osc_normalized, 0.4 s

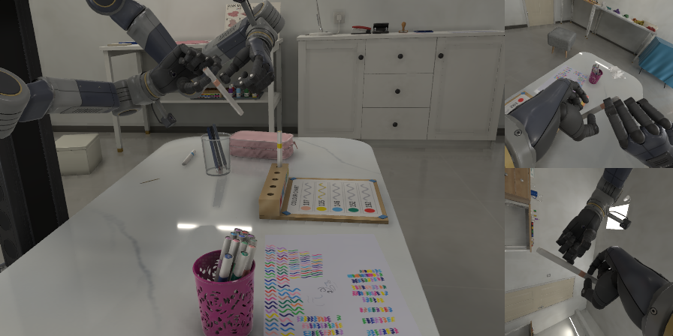R 513 65 304, 95 -30 -3, 25 73 64, 1, tips 17 34 106, 19 56 108, 7 45 62, -10 43 56, -22 42 51. L 521 105 276, -38 -69 -62, -90 42 10, 14, tips 18 -26 107, 17 -67 108, 6 -44 74, -10 -40 66, -22 -39 60. Base. Camera 1027 -625 404, -50 80 -33, 85 52 -3

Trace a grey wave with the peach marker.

[0.000, 0.000, 0.000, 0.000, 0.000, 0.000, 1.00, 0.000, 0.000, 0.000, 0.000, 0.000, 0.000, 0.000, 0.000, 0.000, 0.000, 0.000, 0.000, 0.000, 0.000, 0.000, -0.042, -0.096, -0.084, -0.014, -0.002, -0.011, 0.70, 0.000, 0.000, 0.000, 0.000, 0.000, 0.000, 0.000, 0.000, 0.000, 0.000, 0.000, 0.000, 0.000, 0.000, 0.000, 0.000, 0.000, 0.000]
